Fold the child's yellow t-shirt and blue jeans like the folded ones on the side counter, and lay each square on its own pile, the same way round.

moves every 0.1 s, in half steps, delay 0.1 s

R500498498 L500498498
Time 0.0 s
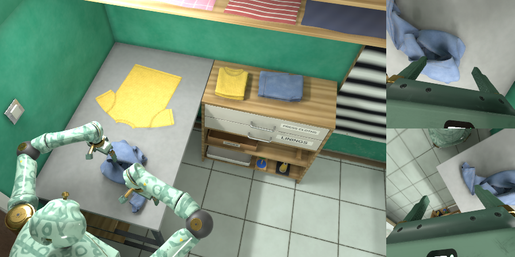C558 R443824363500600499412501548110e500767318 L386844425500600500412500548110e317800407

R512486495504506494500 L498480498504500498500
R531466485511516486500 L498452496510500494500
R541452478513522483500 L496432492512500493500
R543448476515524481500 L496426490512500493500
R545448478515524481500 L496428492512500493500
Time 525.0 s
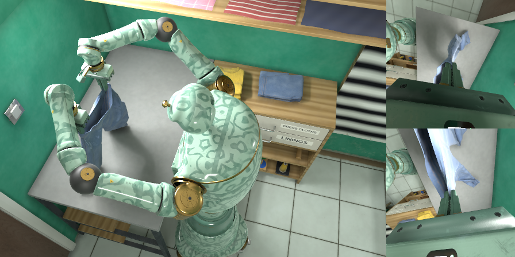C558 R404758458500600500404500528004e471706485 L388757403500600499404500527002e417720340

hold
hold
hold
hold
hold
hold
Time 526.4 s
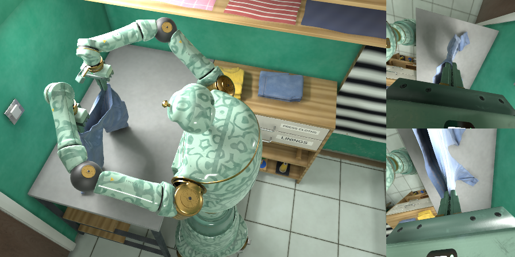C558 R404758457500600502404500528004e470706483 L388757404499600497404500527002e417720342

hold
L500500500
L502500500
hold
hold
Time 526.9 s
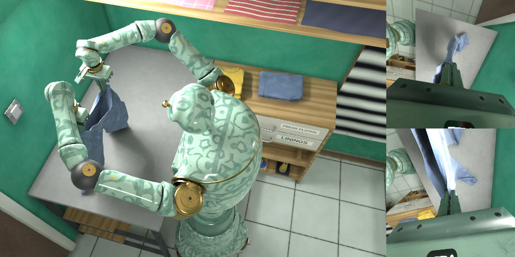C558 R403758457500600503404499529004e470706483 L388758404499600497404500526002e417720342

hold
hold
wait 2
R502496500 L500496498
R502490500e500490496 L502490498e500494500
R504482498e500482496 L502482498e502482500
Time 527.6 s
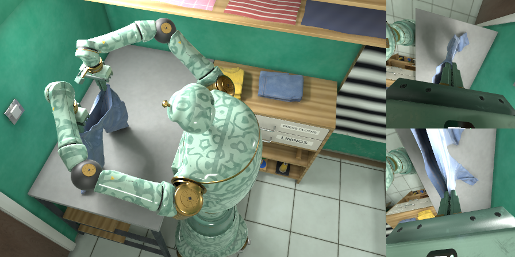C558 R403757457500600503404499529004e470705483 L388757404499600497404500526002e417720342

R504472498e500476498 L502474498e506472502
R504466500e500472498 L504466498e506466502
R502458500e500466496 L502458498e508460502
R502452500e500462494 L502452498e510454504
R502446500e502458492 L502446498e510452506
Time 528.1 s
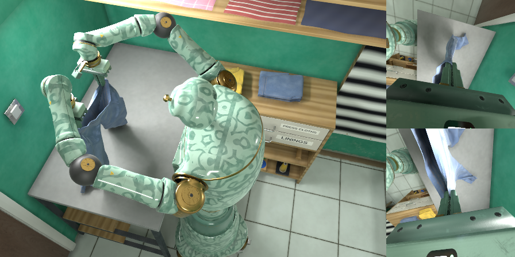C558 R403747457500600503404499529004e471697482 L388747404499600497404500526002e419710343

R502452500e502460494 L500452498e508456504
R502460500e500462496 L502460498e506460504
R502460500e500462496 L500460500e504460502
R502458500e500460496 L500458500e504460504
R502454500e500460496 L502456498e504458502
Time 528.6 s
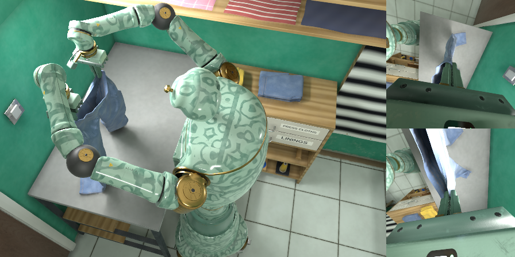C558 R403735457500600503404499529004e471686481 L388735404499600497404500526002e421698344

R502454500e500460496 L502454498e506458502
R502458500e500460496 L502458498e504460502
R502462500e500462498 L502462500e502462502
R502458500e500460498 L500458500e504458502
R502456500e500460498 L500456498e504458502
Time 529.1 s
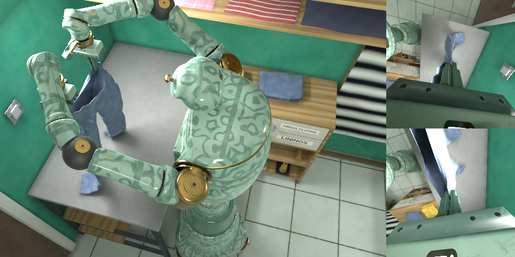C558 R403724457500600503404499529004e471675480 L388724404499600497404500526002e422687345

R502456500e500462496 L502456498e502460502
R502458500e500462496 L502458498e502462502
R502460500e500464498 L502462498e502462502
R502462500e498464498 L500464500e502464502
R502462500e498464498 L500464500e500462502
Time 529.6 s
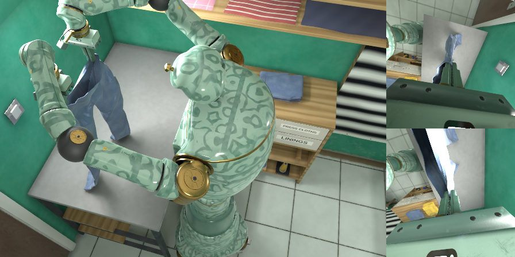C558 R403713457500600503404499529004e471665480 L388713404499600497403500526002e423677345

R502462500e498462498 L502462498e500462500
R502460500e498462498 L502458498e500460500
R502458500e498462498 L502458498e502460502
R502460500e500464498 L502462498e502462502
R502464500e500466498 L502464500e500466500
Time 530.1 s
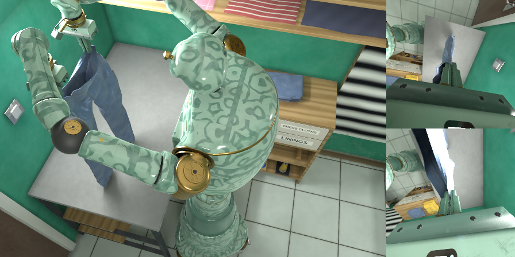C558 R403703457500600503404499529004e471655479 L388703404499600497404500526002e423666345

R502464500e498464500 L502462500e500464502
R502460500e498462500 L500460498e500462502
R502458500e498462500 L500460498e500460500
R502462500e498462502 L502462498e498462500
R502470500e498466504 L502470498e496466498
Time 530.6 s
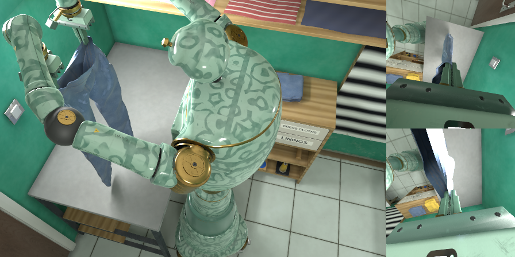C558 R403693457500600503404499529004e471645480 L388693404499600497404500526002e423656345

R502480500e498476502 L502480498e498476498
R502490500e500490500 L502490498e498488500
hold
hold
hold
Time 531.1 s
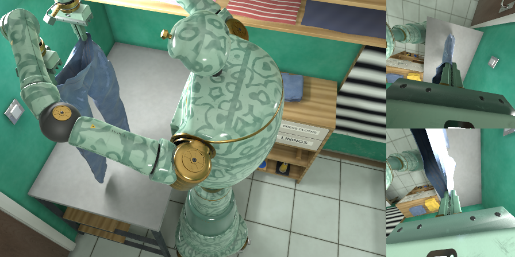C558 R403691457500600503404499529004e471642480 L388690404499600497404500526002e422653345

hold
hold
hold
hold
hold
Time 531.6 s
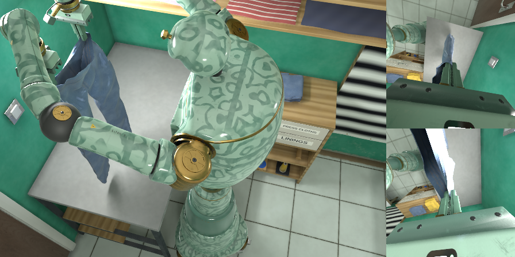C558 R403691457500600503404499529004e471642480 L388690404499600497404500526002e422653345

hold
hold
hold
hold
hold
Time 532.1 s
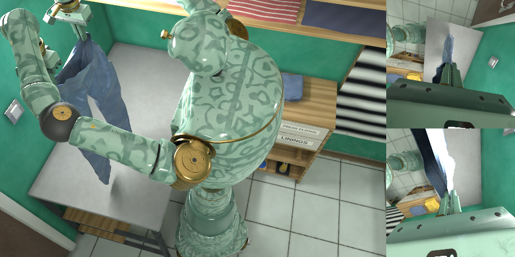C558 R403691457500600503404499529004e471642480 L388690404499600497404500526002e422653345

hold
hold
hold
hold
hold
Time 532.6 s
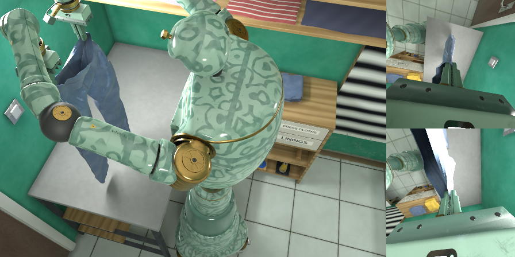C558 R403691457500600503404499529004e471642480 L388690404499600497404500526002e422653345

hold
hold
hold
hold
hold
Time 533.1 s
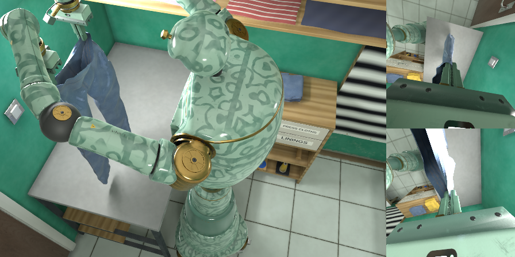C558 R403691457500600503404499529004e471642480 L388690404499600497404500526002e422653345

hold
hold
hold
hold
hold
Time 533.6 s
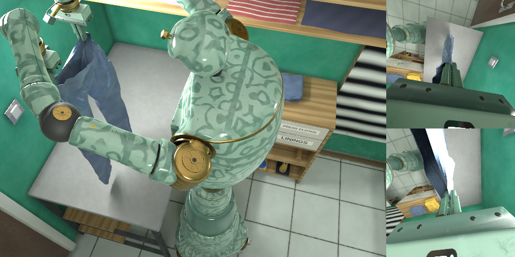C558 R403691457500600503404499529004e471642480 L388690404499600497404500526002e422653345

hold
hold
hold
hold
hold
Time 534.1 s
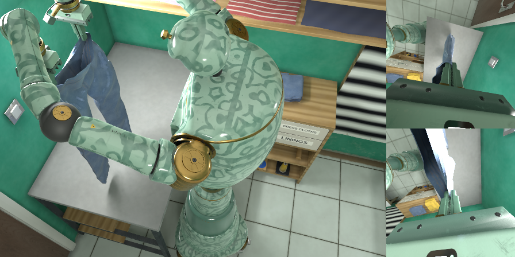C558 R403691457500600503404499529004e471642480 L388690404499600497404500526002e422653345

hold
hold
hold
hold
hold
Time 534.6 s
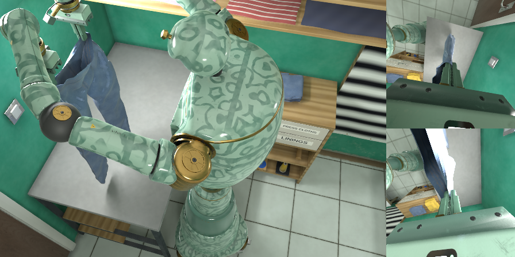C558 R403691457500600503404499529004e471642480 L388690404499600497404500526002e422653345

hold
hold
hold
hold
hold
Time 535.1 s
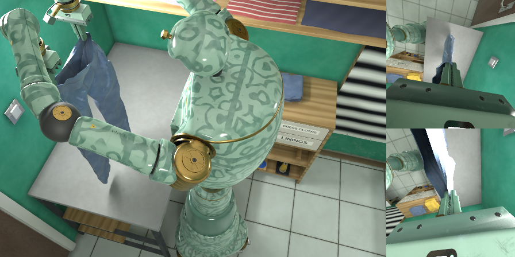C558 R403691457500600503404499529004e471642480 L388690404499600497404500526002e422653345

hold
hold
hold
hold
hold
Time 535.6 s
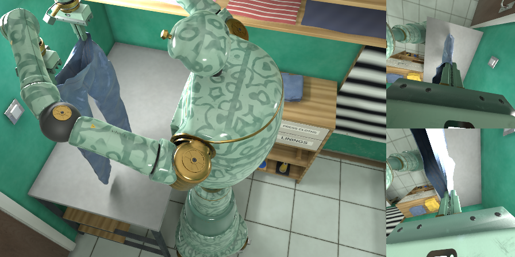C558 R403691457500600503404499529004e471642480 L388690404499600497404500526002e422653345

hold
hold
hold
hold
hold
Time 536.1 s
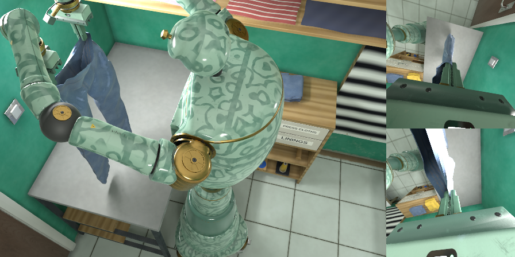C558 R403691457500600503404499529004e471642480 L388690404499600497404500526002e422653345

hold
hold
hold
hold
hold
R517500489498508500500 L498500496500510500500
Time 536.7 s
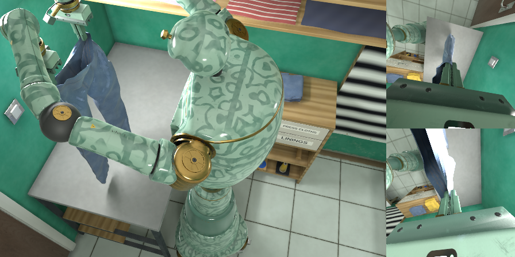C558 R403691457500600503404499529004e471642480 L388690404499600497404500526002e422653345

R529504477498518500500 L494504494502520500500
R533504472498522500500 L492506492502524498500
R531504469498522500500 L492504490502524498500
R531504471496522500500 L492504492504524498500
R531506471496522500500 L492506492504524500500
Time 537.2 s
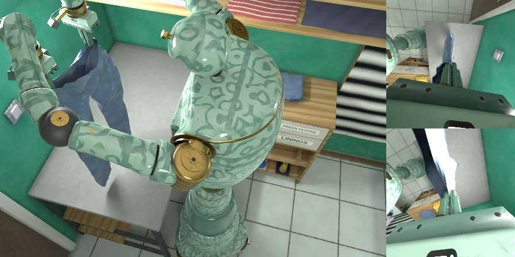C558 R411693450500600501411500546004e474641484 L385692402500600499411500546002e421657343

R529506471498522500500 L494506494502524500500
R529504469500524498500 L494504496500524500500
R530504467500524498500 L494504496500524500500
R530504467500524500500 L494506496500524500500
R527506469498524500500 L494506494500524500500
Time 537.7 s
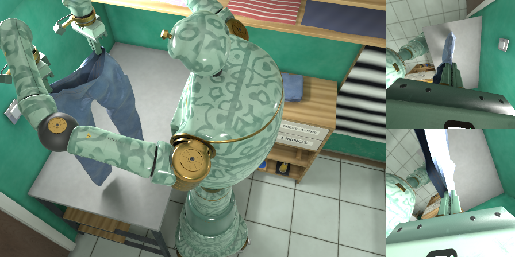C558 R418695442500600500424500565003e476641486 L383694401500600500424500565002e419661342

R527506469498522500500 L494504496500522502500
R526506467500522500500 L496504498500522502500
R526504465500524500500 L498506498500524500500
R524504463500524500500 L498506498500524500500
R524506463500522500500 L498506500500522500500
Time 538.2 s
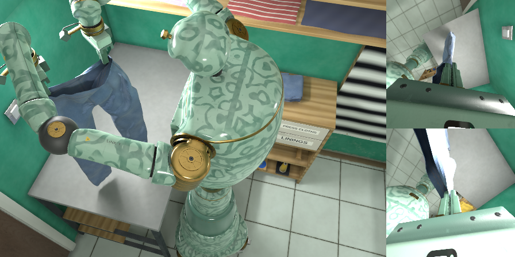C558 R425696433500600500440500580003e475640485 L382696400500600500440500580002e418664342

R524506465500522500500 L498504500500522500500
R524504465498524500500 L498504500500524500500
R518502465498524498500 L494502502500524502500
R510500464500524498500 L492500506500522502500
R506498466500522500500 L490498506500522500500
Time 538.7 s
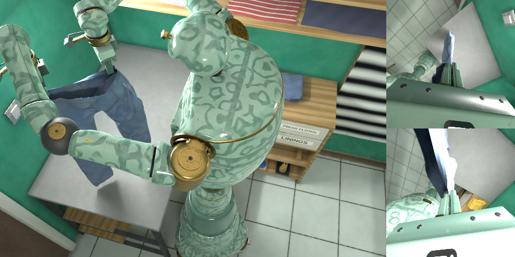C558 R429698423500600500459500591003e473640481 L380697401500600500458500591002e418666344

R506498466500522500500 L490498506500524500500
R506498466500524500500 L490498506500524502500
R506498464500524500500 L490498508500524502500
R504498464500522500500 L492498508500522500500
R502498464500522500500 L494498508500522500500
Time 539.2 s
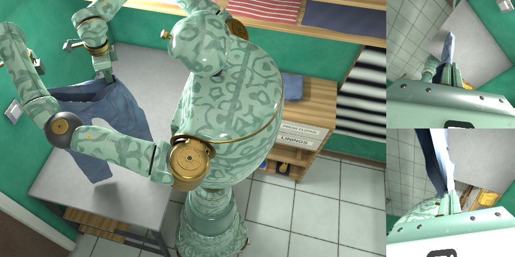C558 R430698414500600500479500598003e470639474 L377697403500600500479500598002e419668350

R502498466498524500500 L496498506500524502500
R502498464498524500500 L496498508500524502500
R502498464500522500500 L496498508500522502500
R502498466500522500500 L496498508500520500500
R501498478 L498498504500514500500
